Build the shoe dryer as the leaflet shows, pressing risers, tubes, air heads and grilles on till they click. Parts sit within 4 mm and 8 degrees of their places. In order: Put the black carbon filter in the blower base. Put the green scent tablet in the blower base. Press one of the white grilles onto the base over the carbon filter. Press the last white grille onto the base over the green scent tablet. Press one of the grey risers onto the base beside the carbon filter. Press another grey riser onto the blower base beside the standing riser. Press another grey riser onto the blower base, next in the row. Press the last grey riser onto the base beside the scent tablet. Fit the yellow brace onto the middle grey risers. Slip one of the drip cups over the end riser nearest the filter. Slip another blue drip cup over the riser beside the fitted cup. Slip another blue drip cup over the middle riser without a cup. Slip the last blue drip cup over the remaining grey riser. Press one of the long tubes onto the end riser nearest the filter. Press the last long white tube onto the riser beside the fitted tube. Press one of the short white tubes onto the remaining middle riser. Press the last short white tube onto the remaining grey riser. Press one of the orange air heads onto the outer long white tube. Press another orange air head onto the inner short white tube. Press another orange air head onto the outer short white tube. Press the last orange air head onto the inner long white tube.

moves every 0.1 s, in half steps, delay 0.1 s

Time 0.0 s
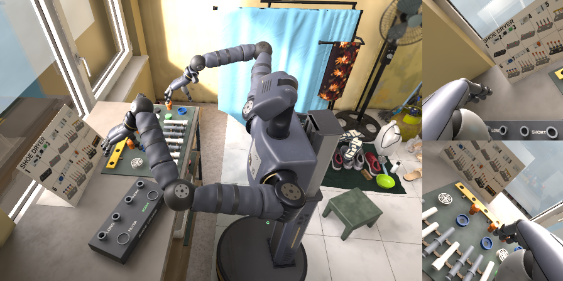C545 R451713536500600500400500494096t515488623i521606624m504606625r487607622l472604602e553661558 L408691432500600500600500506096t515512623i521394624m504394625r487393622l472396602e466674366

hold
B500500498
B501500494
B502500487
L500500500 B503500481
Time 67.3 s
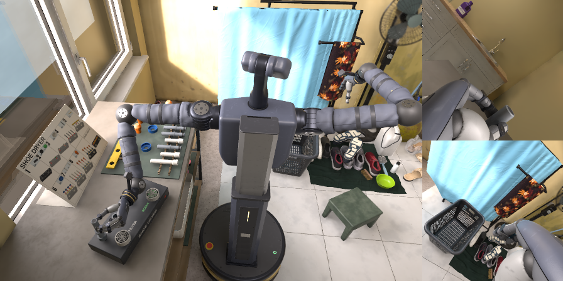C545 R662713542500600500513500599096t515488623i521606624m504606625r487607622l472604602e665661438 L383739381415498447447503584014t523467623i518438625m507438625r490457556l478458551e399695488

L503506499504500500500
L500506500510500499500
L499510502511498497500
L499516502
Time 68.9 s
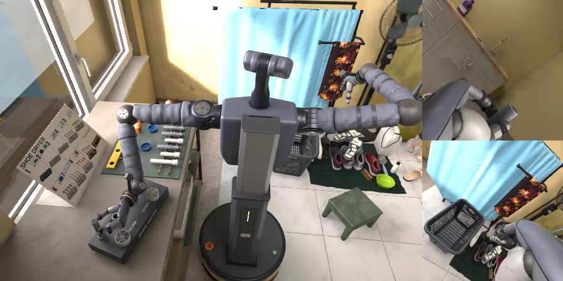C545 R663714543500600500513500599096t515488623i521606624m504606625r487607622l472604602e665661438 L383741381415497447447502585014t528468623i518439625m508439625r490457556l478458551e399696486

L499552502
L499558502
L499560502
L501562503
L501562503
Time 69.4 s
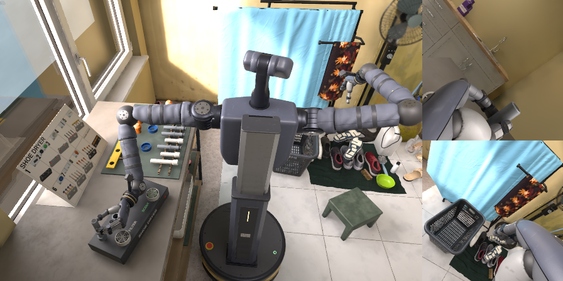C545 R663714543500600500513500599096t515488623i521606624m504606625r487607622l472604602e665661438 L383743381415497447447503585014t531468623i518439625m508439625r490457556l478458551e399696484

L499562502
Lt491456476
hold
hold
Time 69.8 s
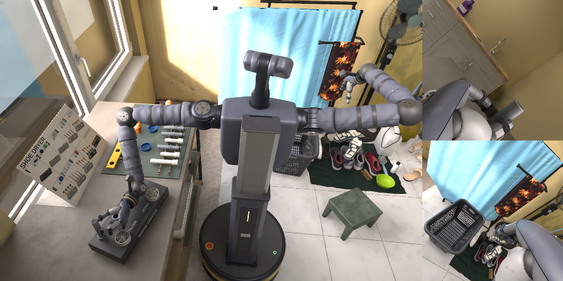C545 R663715543500600500513500599096t515488623i521606624m504606625r487607622l472604602e665661438 L383744381415496447447503585014t534468623i518439625m508440625r490457556l478458551e399697483

hold
L498556503
L498560503
L498562503
L499560502
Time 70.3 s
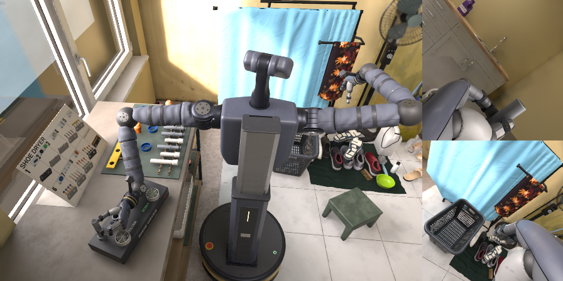C545 R663715543500600500513500599096t515488623i521606624m504606625r487607622l472604602e665661438 L383745381416497447446503584014t535468623i518439625m508440625r490457556l478458551e399697483

hold
hold
hold
L499530502507500500500
L500506500503500499500
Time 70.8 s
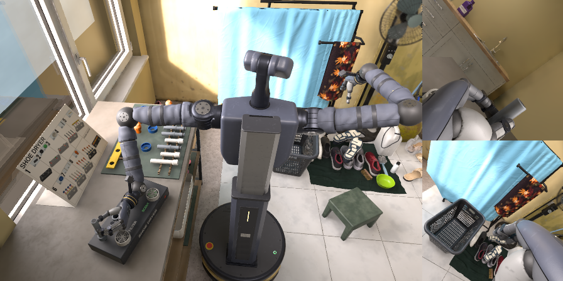C545 R663715543500600500513500599096t515488623i521606624m504606625r487607622l472604602e665661438 L383745381416497446446503584014t535468623i518439625m508440625r490457556l478458551e399697483

L498504499500500500500
L500506500
hold
hold
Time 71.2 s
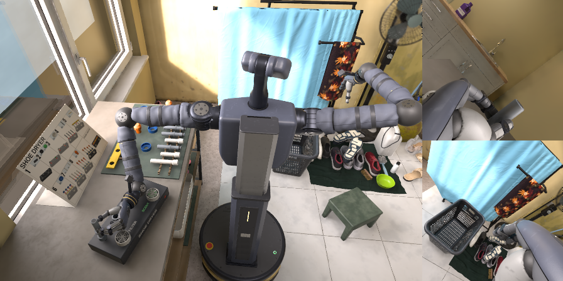C545 R662713543500600500513500599096t515488623i521606624m504606625r487607622l472604602e665661438 L383744381416497446446505584013t533468623i517439625m507440625r490457556l478458551e399697484

L500506500
L500502500
L500498500
L500492500
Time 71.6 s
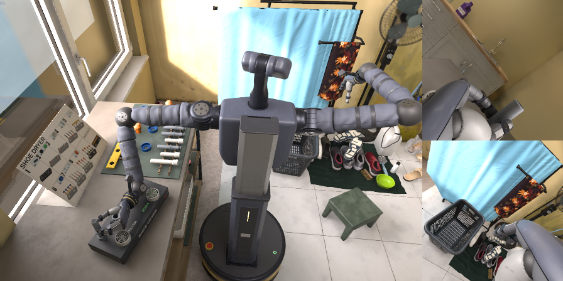C545 R662713542500600500513500599096t515488623i521606624m504606625r487607622l472604602e665661438 L383744381416497446446505584013t532468623i517439625m507440625r490457556l478458551e399697484

L501488498
L501484498
L501480498t493456475
L502498501500500500500
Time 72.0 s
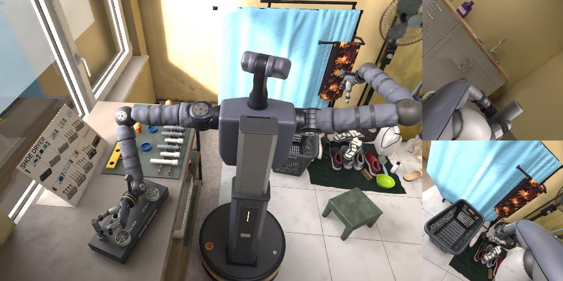C545 R661713542500600500513500599096t515488623i521606624m504606625r487607622l472604602e665661438 L383744381416498446446504584013t530468623i517439625m507440625r490457556l478458551e399696485

L503500499499500502500
hold
hold
hold
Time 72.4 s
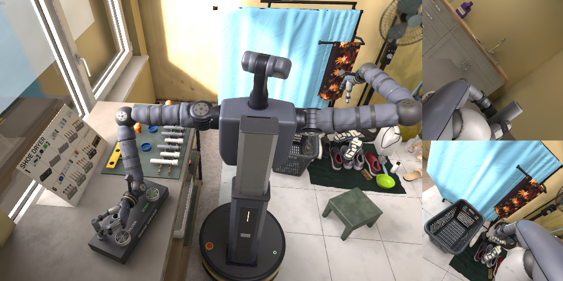C545 R662713542500600500513500599096t515488623i521606624m504606625r487607622l472604602e665661438 L383744381416497446446505584013t530468623i517439625m507440625r490457556l478458551e399696485

hold
L500500500t495462480i503522490m498519490
L500500500500500500500t496482494i502509497m499508496
Lt500501500i501500500m501500500
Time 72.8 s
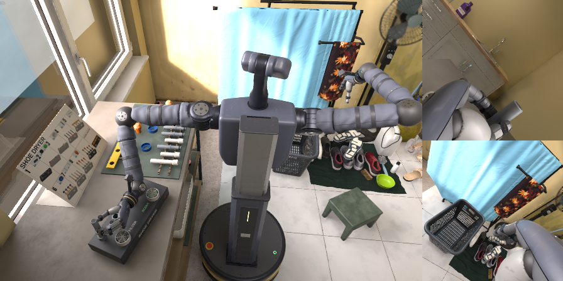C545 R662713542500600500513500599096t515488623i521606624m504606625r487607622l472604602e665661438 L383743381416497446446505584014t529468623i516439625m503440625r490457556l478458551e399696485

Lt501502500i501498500m504498500
Lt500502500i499497500m501497500
R500500500 Lt500502499i498495500m501496500
Lt493507500i501492500m501493500r500502503l500501503
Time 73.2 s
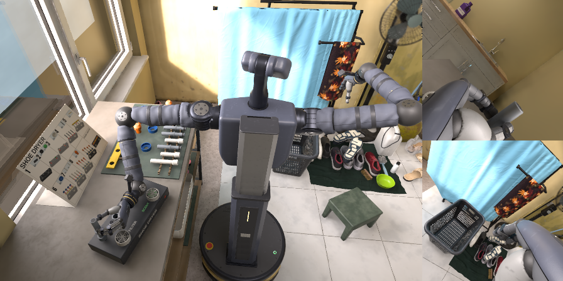C545 R662713542500600500513500599096t515488623i521606624m504606625r487607622l472604602e665661438 L383743381416497446446505584020t530472624i517437625m505437625r490457556l478458551e399696485

Lt490507501i503494501m501494500r500503504
Lt487504501i505496501m501496500r500502507l501502506
Lt491500501l500501504
Lt494495500i504503500m500504500r500500506l501501505
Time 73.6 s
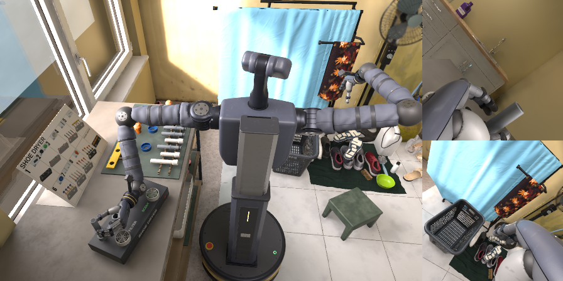C545 R662713542500600500513500599096t515488623i521606624m504606625r487607622l472604602e665661438 L383743381416497446446505584033t519479624i521431626m506430625r490460562l478460555e399696485

L498498503t497489500i503505500m500505500
L494496506t499494500i502505500m500505500
L495496504t500495500i500506500m500505500
Li500503500m500502500
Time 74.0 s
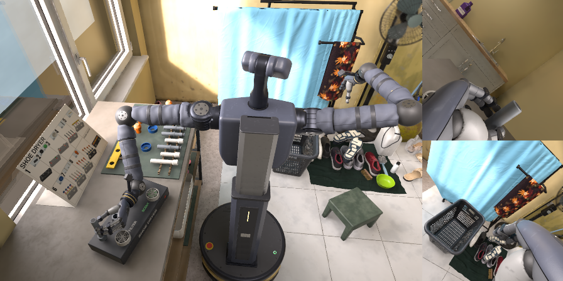C545 R662713542500600500513500599096t515488623i521606624m504606625r487607622l472604602e665661438 L382743382416497446446505584021t515471625i524435626m506435625r490460566l479461559e399696485

Lt501492498i499505499m500503499r500500499
Lt502484495i499508497m500506497r500500497l500500497
Lt502478492i498511496m499509496
Lr500500497l501500497
Lt502479493i498513496m499511496r500500497l501499498
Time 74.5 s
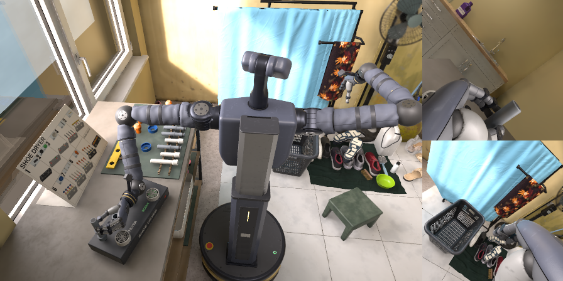C545 R662713542500600500513500599096t515488623i521606624m504606625r487607622l472604602e665661438 L382743382416497446446505584016t515468624i524436626m506437625r490460564l479461557e399696486

Ll501499498
Lr500500497l500499498
L500496500l500500498
L500490500r500499497l500500498
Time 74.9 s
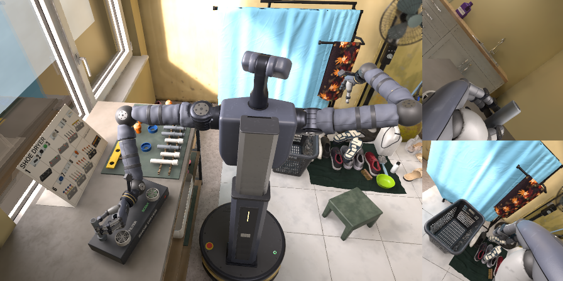C545 R662713542500600500513500599096t515488623i521606624m504606625r487607622l472604602e665661438 L382743382416497446446505584016t515468624i524436625m506437625r490460561l479460554e399696486

L499486502
L499482502m500510496r500499497l500499498
L502498501500500500500
L502500501497500501500
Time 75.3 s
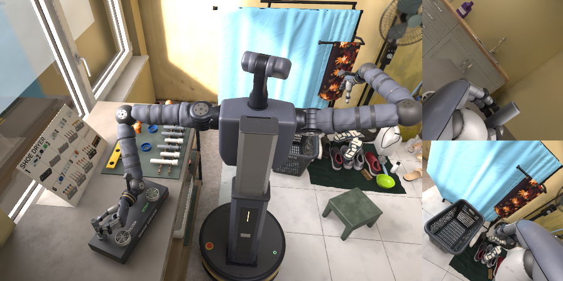C545 R662713542500600500513500599096t515488623i521606624m504606625r487607622l472604602e665661438 L382742382416499446446504584016t513468624i523437625m505437625r490459558l479459552e399695487

Lr500499499l500499499
hold
hold
hold
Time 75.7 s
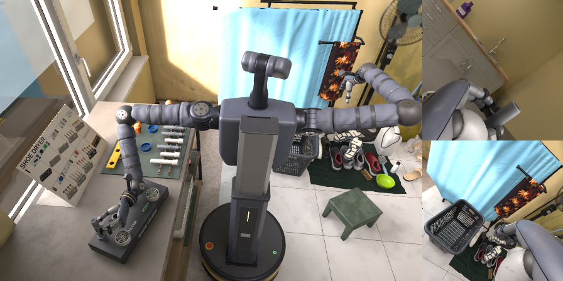C545 R662713542500600500513500599096t515488623i521606624m504606625r487607622l472604602e665661438 L382743382416498446446504584016t514468624i523437625m506437625r490458556l478458551e399696486

Lt503480493i499512496r500499500
L500496500t501490497i499506498m500505498
L499494502t500501500i500499500m500499500r500501500
Lt500502500i500498500m500498500r500501500
L503494502t500503500i500497500m500497500
L522494514t501504500i500497500m500497500
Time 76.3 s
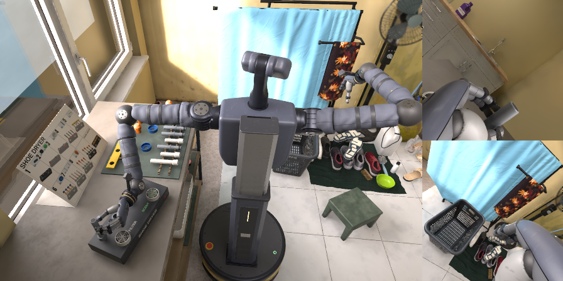C545 R662713542500600500513500599096t515488623i521606624m504606625r487607622l472604602e665661438 L382742382416498446446505584020t514470624i524434626m506435625r490458556l478458551e399696487

L539492532t501502500i500499500m500499500
L541488559507504493500t501506500i500495500m500495500r500502502l500501501
L530486580513506482500i500496500r500501506l501502505
L509490588518508476500r500501505l500502504
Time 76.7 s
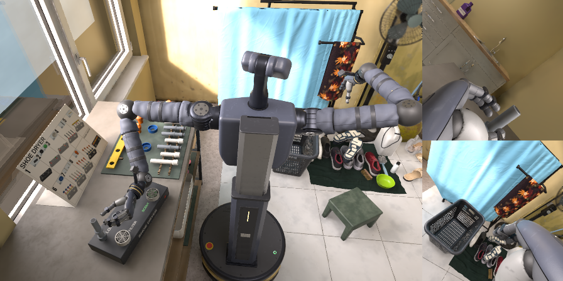C545 R662713542500600500513500599096t515488623i521606624m504606625r487607622l472604602e665661438 L389740391415503448448504585029t515475624i523431626m506431625r490460557l478459551e400693493

L490496588521508473500l501502506
L478500585522508472500r500500502
L472502582522508472500r500500502l501500504
L475504581521510471500r500500502l500500502
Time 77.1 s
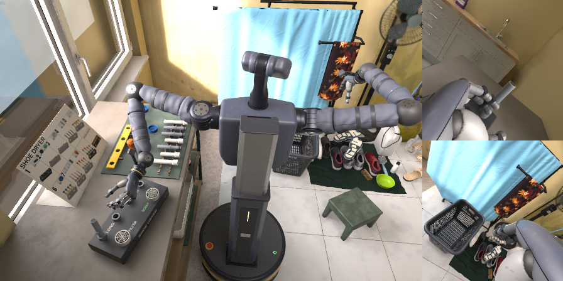C545 R662713542500600500513500599096t515488623i521606624m504606625r487607622l472604602e665661438 L387740411415528455454500589034t515477624i523429626m506429625r490460562l479461558e407684515

L480504584519510469500r500500502
L487508589517510468500r500500502l500500501
L492512592516510467500r500500502
L501516593514510466500
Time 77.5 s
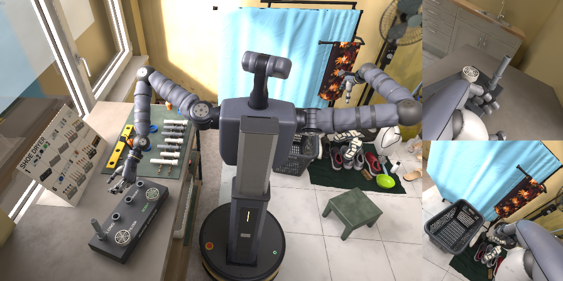C545 R662713542500600500513500599096t515488623i521606624m504606625r487607622l472604602e665661438 L384743432423556469461498592034t515477624i523428626m506429625r490460565l479461560e422671533

L509518595514510466500
L517522598511512467500
L523524599508512468500
L528524598507512467500
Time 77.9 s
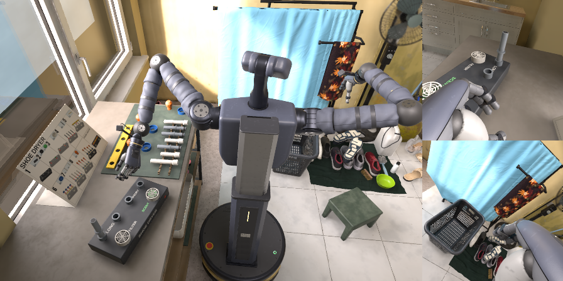C545 R662713542500600500513500599096t515488623i521606624m504606625r487607622l472604602e665661438 L387747451436573479467498594034t515477624i523428626m506429625r490460566l479461560e434665542

L534526597507514467500
L538526594506514468500
L540522594504514467500e575494528
L543518593504516467500
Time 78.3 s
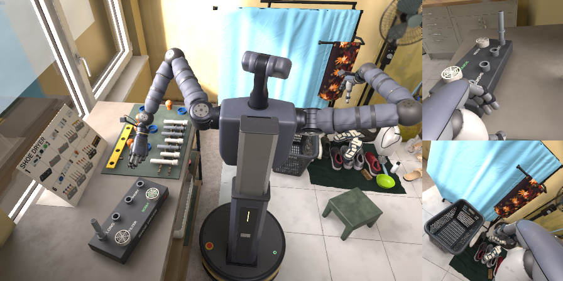C545 R662713542500600500513500599096t515488623i521606624m504606625r487607622l472604602e665661438 L396753472454588487476502597034t515477624i523428626m506429625r490460566l479461560e450663550

L546516592503518469500
L550510590505520470500
L554506588505520470500
L559500584505522470500
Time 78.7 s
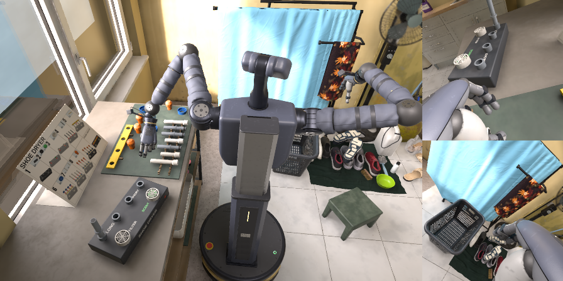C545 R662713542500600500513500599096t515488623i521606624m504606625r487607622l472604602e665661438 L407756493474596494490503599034t515477624i523428626m506429625r490460566l479461560e466659554

L561500580505524470500
L557508571504522472500
L549518561502520478500
L533528542502514485500
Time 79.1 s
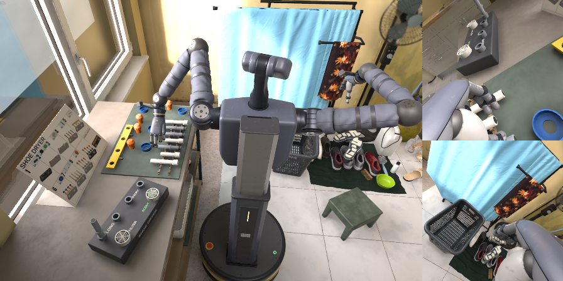C545 R662713542500600500513500599096t515488623i521606624m504606625r487607622l472604602e665661438 L420758509494600499508502600034t515477624i523428626m506429625r490460566l479461560e478652552

L518532523502506489500
L506522509
hold
hold
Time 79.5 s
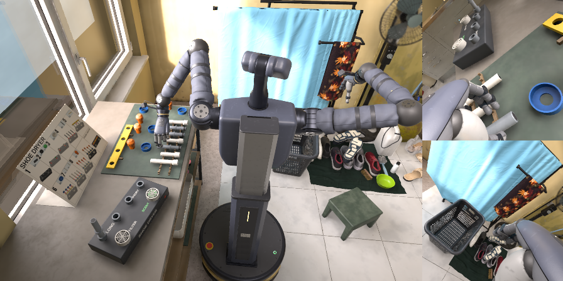C545 R662713542500600500513500599096t515488623i521606624m504606625r487607622l472604602e665661438 L424763514500600500512500599034t515477624i523428626m506429625r490460566l479461560e478654552

hold
hold
L498510499
L498520496
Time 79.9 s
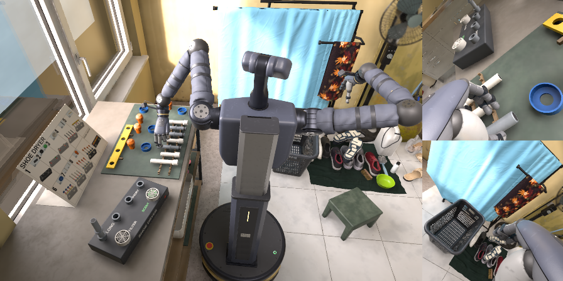C545 R662713542500600500513500599096t515488623i521606624m504606625r487607622l472604602e665661438 L424763514500600500512500599034t515477624i523428626m506429625r490460566l479461560e478653552

L499528497
L499530497
L500526500
L500518500t500497500i500505500m500504500
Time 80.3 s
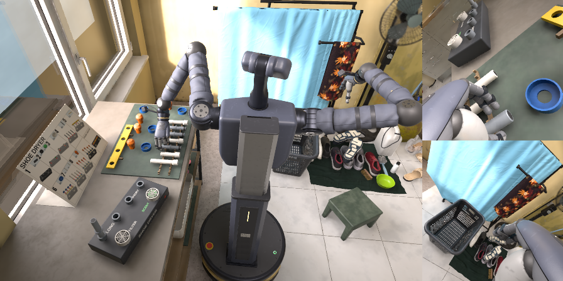C545 R662713542500600500513500599096t515488623i521606624m504606625r487607622l472604602e665661438 L424769513500600500512500599034t515477624i523428626m506429625r490460566l479461560e475657554

L500510500t500490500i500511500m500511500
Lt501494499i500504499m500503499l500500499
Lt500499500i500503500m500502500l501500500
L500500500t500501500i500502500m500501500
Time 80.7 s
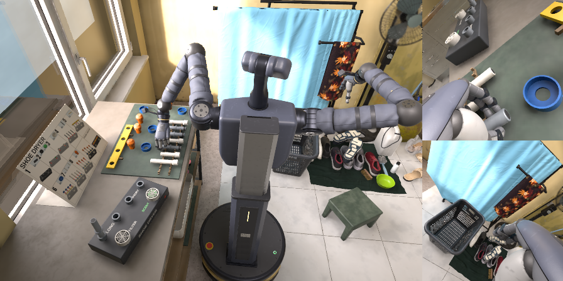C545 R662713542500600500513500599096t515488623i521606624m504606625r487607622l472604602e665661438 L424771513500600500512500599021t515471624i524435625m506435625r490460566l479461559e474659555

Lt501490498i499508499m500507499r500500499l500500499
Lt502480494i499512496m500511496r500500497l500500497
Lt502476492i498513495m500512495
Lr500500497l501500497
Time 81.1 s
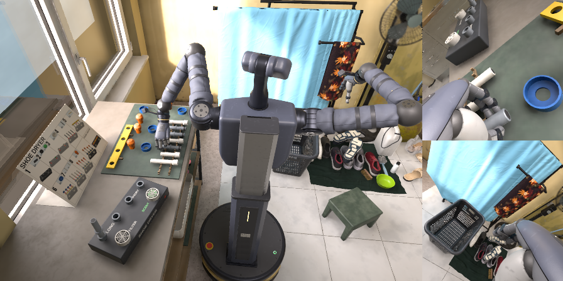C545 R662713542500600500513500599096t515488623i521606624m504606625r487607622l472604602e665661438 L424771513500600500512500599016t515469624i524438625m506437625r491460564l479461558e474660555

Lt502477492i498513496m499512495r500500497
Ll500500498
L500496500r500500497l500500498
L498474499499500502500
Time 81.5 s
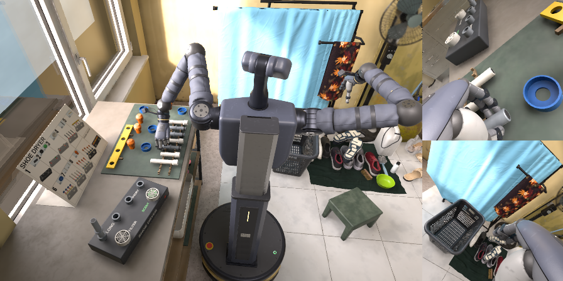C545 R662713542500600500513500599096t515488623i521606624m504606625r487607622l472604602e665661438 L424771513500600500512500599016t515469624i524438625m506438625r491460561l479461555e474660555

L497448493498498503500r499500497l500499498
L483434471496492510500
L468432445491488518500
L457440429488484523500m500511495r500499499l500499498
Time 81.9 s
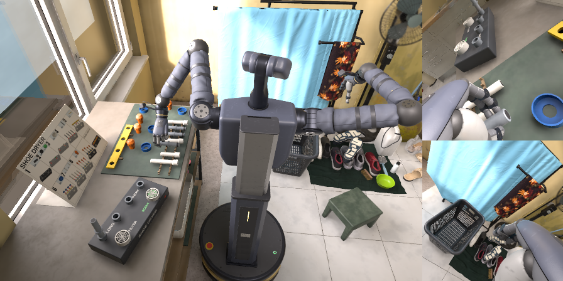C545 R662713542500600500513500599096t515488623i521606624m504606625r487607622l472604602e665661438 L420758507493600496507504600016t515469624i524439625m506438625r490460558l479460553e479653552

L453452421486480526500
L451460420483478527500
L451462420482480529500r500498499l500499499
L452464418484480530500
